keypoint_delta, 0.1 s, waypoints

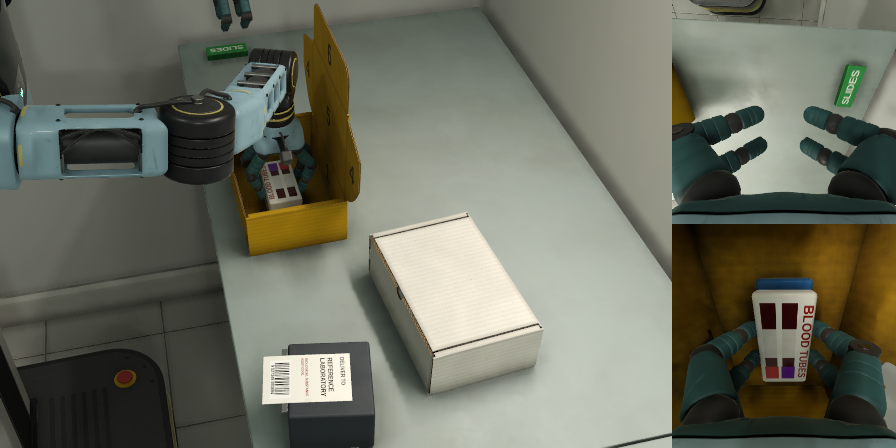R -104 965 1146, -1 100 0, -97 0 -25, 51, tips 19 -33 131, 19 34 131, -19 34 131, -19 -33 131. L -204 865 1484, 1 100 -3, -27 4 96, 34, tips 19 25 109, 19 -25 109, -19 -25 109, -19 24 109. Base. Camera 1003, -1 68 73, 100 1 0

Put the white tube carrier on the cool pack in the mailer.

R500504499486499497515500505t500510498i500484497m500484497r500515497 L499500499503499496500499505t500500500i500499500m500500500r500501499 B500500500
